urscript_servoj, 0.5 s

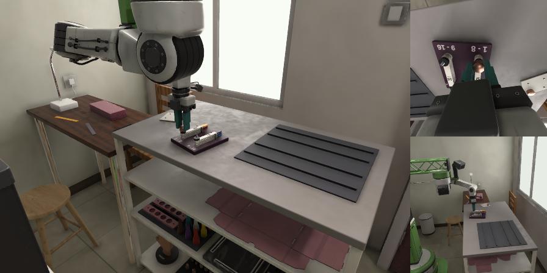R joints -98 92 108 120 -83 -73 155, 596 227 918, 0 0 -100, -4 100 0, 27. Torso joints 438. Base. Camera -81 -412 1321, 71 56 -44, 61 -79 -1
servoj([-1.7023, 1.6144, 1.8896, 2.0858, -1.4490, -1.2703, 2.7080])
rq_move(182)
set_torso([0.438])
set_base([0.000, 0.000, 0.0000])

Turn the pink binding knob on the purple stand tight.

servoj([-1.7027, 1.6162, 1.8865, 2.0861, -1.4522, -1.2724, 2.7062])
rq_move(141)
